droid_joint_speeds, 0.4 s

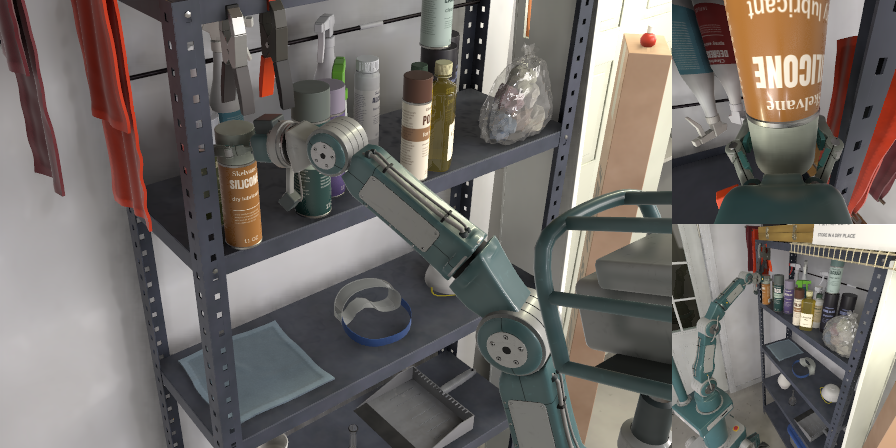R joints 3 11 49 0 41 -1, 614 -35 590, 98 -6 -19, 6 100 -1, 58. Base. Camera -35 834 1073, 40 -76 -51, -89 -46 -1

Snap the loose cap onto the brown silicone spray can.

[0.00, 0.01, -0.02, 0.00, 0.02, 0.00, 0.29, 0.000, 0.000, 0.000]
